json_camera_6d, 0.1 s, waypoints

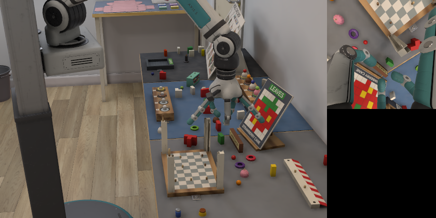R 195 35 1439, 2 90 43, -2 -43 90, 41, tips 0 -29 132, 113 -37 129, 17 23 132, -17 23 133, -112 -36 129. Base. Camera 756, -3 -91 -42
{"arm": {"position": [0.195, 0.035, 1.439], "rotation": [-1.000, 0.026, -0.007, -0.017, -0.427, 0.904], "gripper": 0.041, "thumb": [0.000, -0.029, 0.132], "index": [0.113, -0.037, 0.129], "middle": [0.017, 0.023, 0.132], "ring": [-0.017, 0.023, 0.133], "little": [-0.112, -0.036, 0.129]}, "base": [0.000, 0.000, 0.000]}

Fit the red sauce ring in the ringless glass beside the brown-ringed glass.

{"arm": {"position": [0.209, 0.048, 1.433], "rotation": [-0.994, 0.069, -0.084, -0.105, -0.420, 0.901], "gripper": 0.041, "thumb": [0.000, -0.029, 0.132], "index": [0.114, -0.037, 0.128], "middle": [0.017, 0.023, 0.132], "ring": [-0.017, 0.023, 0.132], "little": [-0.113, -0.036, 0.129]}, "base": [0.000, -0.001, 0.000]}
